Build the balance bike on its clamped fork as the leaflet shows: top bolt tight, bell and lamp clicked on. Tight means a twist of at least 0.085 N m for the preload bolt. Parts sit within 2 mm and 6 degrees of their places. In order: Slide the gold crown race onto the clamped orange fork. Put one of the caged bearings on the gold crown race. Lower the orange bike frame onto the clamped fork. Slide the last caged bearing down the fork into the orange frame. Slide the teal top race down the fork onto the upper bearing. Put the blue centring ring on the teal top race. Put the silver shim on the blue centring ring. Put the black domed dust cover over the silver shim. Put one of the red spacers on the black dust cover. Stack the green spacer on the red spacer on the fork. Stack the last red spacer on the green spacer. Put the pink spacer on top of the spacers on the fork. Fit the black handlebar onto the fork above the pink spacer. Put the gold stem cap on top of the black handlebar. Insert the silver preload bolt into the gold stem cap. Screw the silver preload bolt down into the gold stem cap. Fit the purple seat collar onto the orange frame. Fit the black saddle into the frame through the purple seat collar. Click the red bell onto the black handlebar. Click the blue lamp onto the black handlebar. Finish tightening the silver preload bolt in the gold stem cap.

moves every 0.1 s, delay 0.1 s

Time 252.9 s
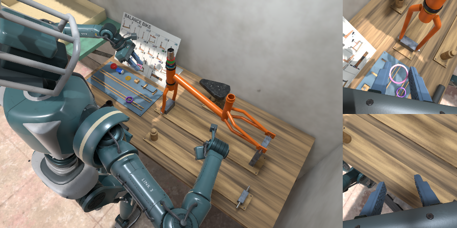C555 R532726363496593537599499512054e499655279 L461708473556581484473500404033e353668487

L522455483500499500500
L522456483500499500500
L522456483
L521456483500499500500
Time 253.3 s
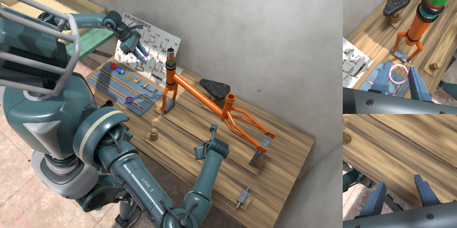C555 R532726363496593537599499512054e499655279 L469690466557581485474500403033e364660488

L521455484
L522456483500498499500
L524457483
L526460483500499500500
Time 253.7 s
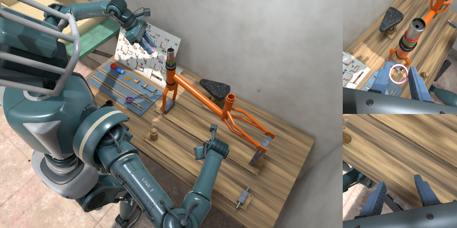C555 R532726363496593537599499512054e499655279 L478671458557581486476500403033e377649487

L534472484
L540487487
L536499490
L526505494
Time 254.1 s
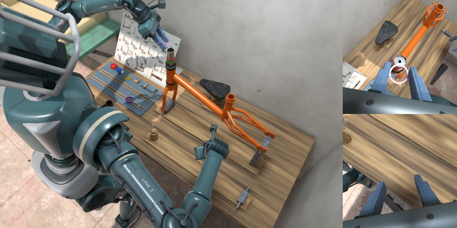C555 R532726363496593537599499512054e499655279 L494659450557581486477500403033e394641480

L513505498
L504503500
hold
hold
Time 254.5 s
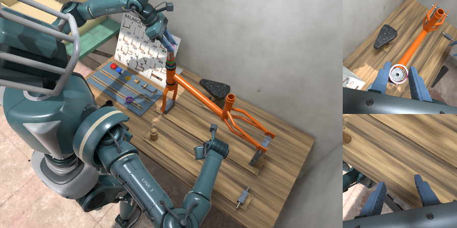C555 R532726363496593537599499512054e499655279 L499660449557581487477500403033e400641477

L499503501
L499507501
L499511501
L500513500
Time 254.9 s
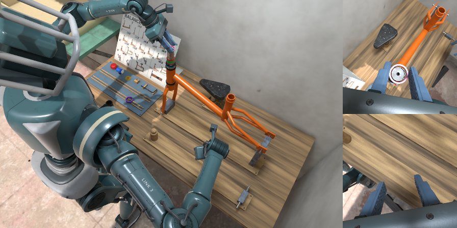C555 R532726363496593537599499512054e499655279 L499662449557581487477500403033e399642477

L500518500
L500521500e496508503
L500517500e498506502
L500511500e499503501
